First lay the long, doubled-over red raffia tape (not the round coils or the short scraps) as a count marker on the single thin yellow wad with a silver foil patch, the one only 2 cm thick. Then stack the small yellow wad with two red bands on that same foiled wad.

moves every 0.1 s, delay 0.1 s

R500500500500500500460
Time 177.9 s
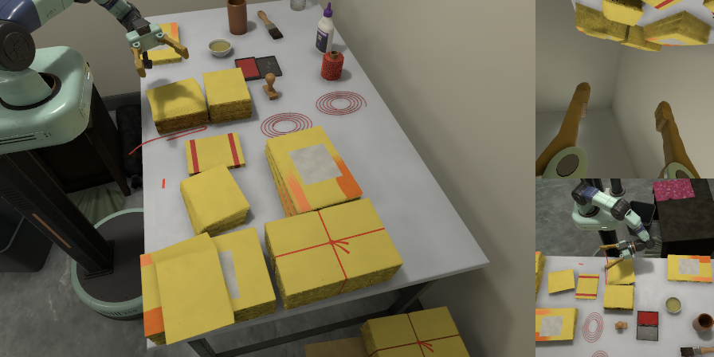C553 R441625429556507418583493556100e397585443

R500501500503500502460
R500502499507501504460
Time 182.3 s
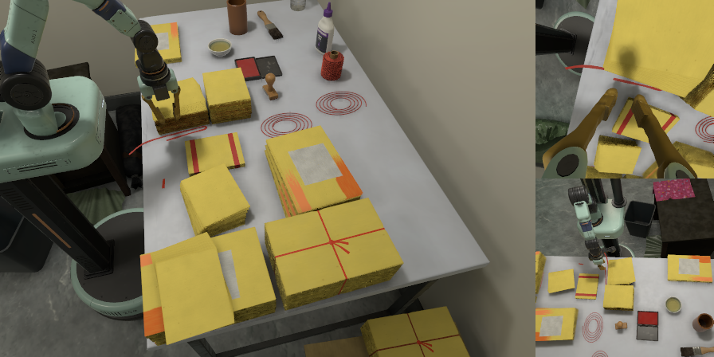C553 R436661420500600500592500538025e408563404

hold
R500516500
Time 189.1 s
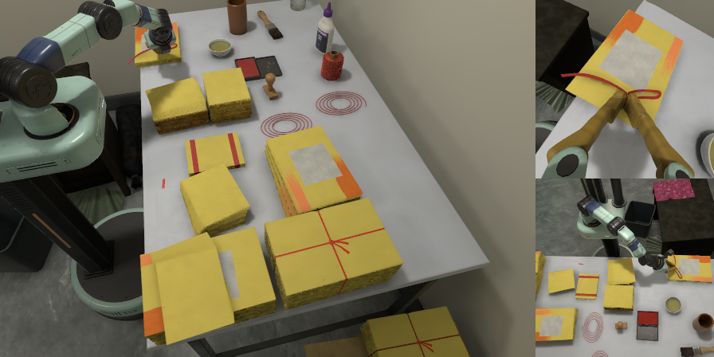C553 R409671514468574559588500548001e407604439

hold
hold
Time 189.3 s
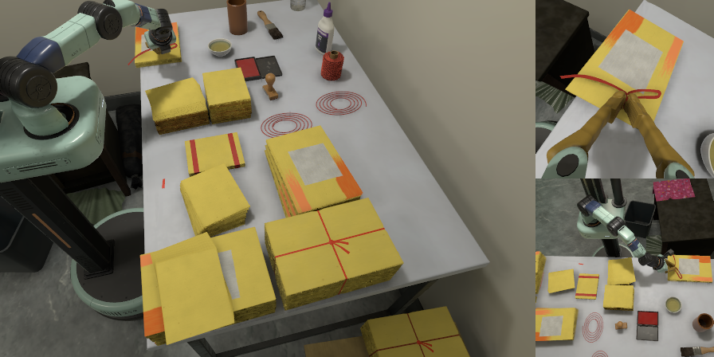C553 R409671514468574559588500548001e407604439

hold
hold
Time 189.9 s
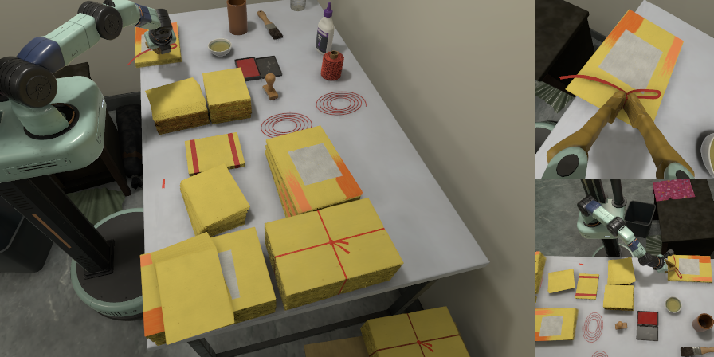C553 R409671514468574559588500548001e407604439

hold
hold
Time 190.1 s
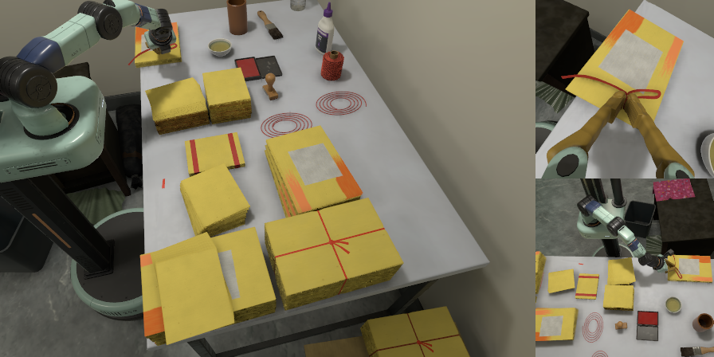C553 R409671514468574559588500548001e407604439

hold
hold
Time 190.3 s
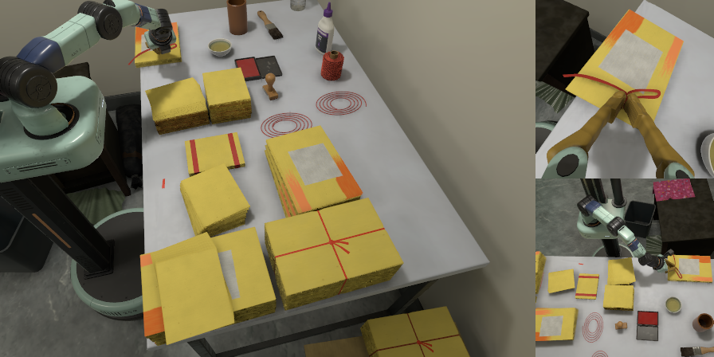C553 R409671514468574559588500548001e407604439

hold
hold
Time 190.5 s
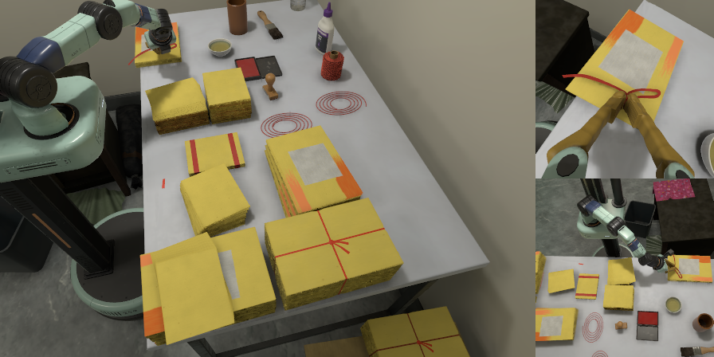C553 R409671514468574559588500548001e407604439

hold
hold
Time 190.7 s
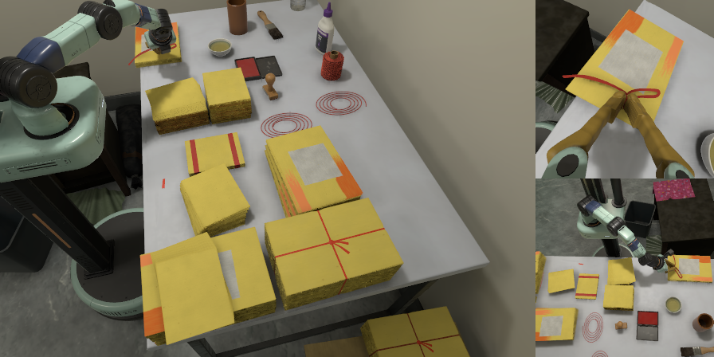C553 R409671514468574559588500548001e407604439

hold
hold
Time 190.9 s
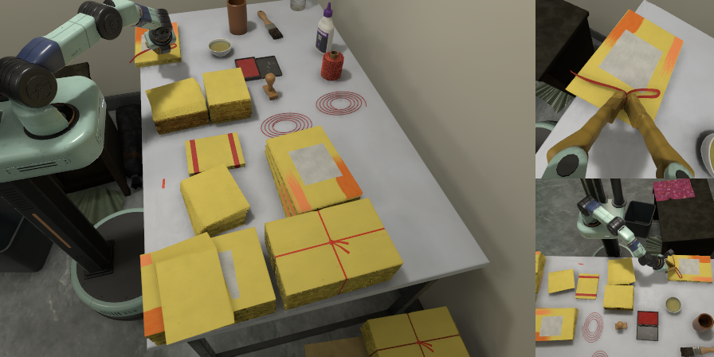C553 R409671514468574559588500548001e407604439

hold
hold
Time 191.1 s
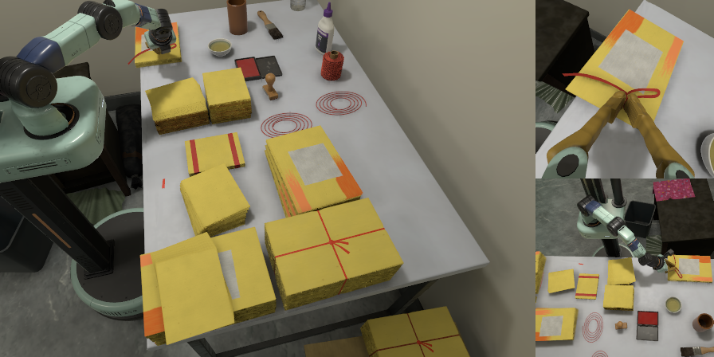C553 R409671514468574559588500548001e407604439

hold
hold
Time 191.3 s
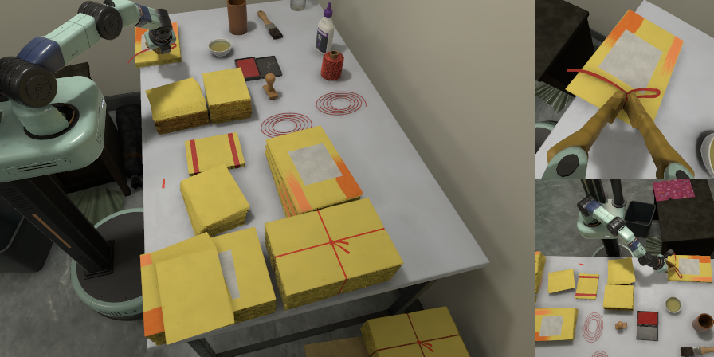C553 R409671514468574559588500548001e407604439

hold
hold
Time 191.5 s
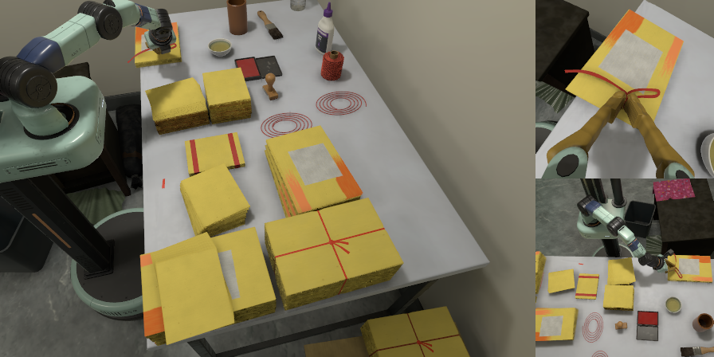C553 R409671514468574559588500548001e407604439

hold
hold
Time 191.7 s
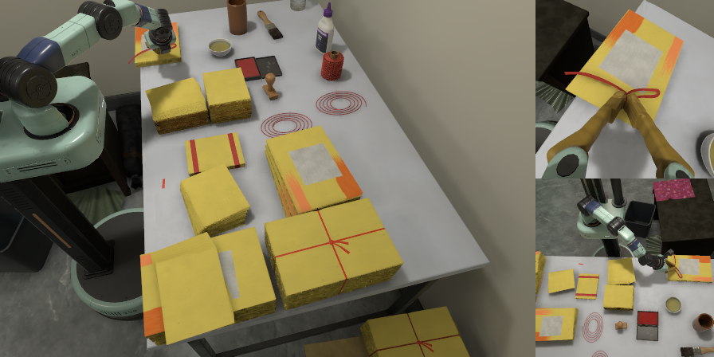C553 R409671514468574559588500548001e407604439

hold
hold
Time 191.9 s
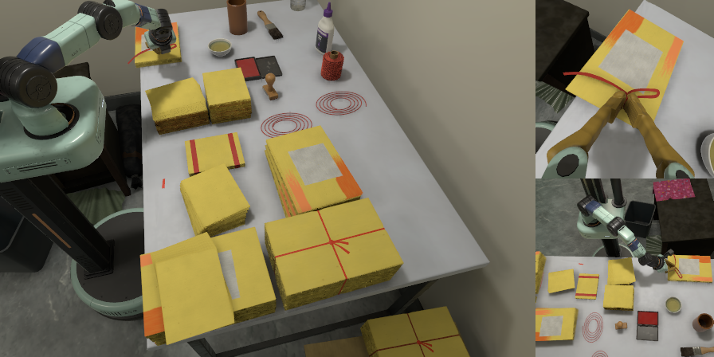C553 R409671514468574559588500548001e407604439

hold
hold
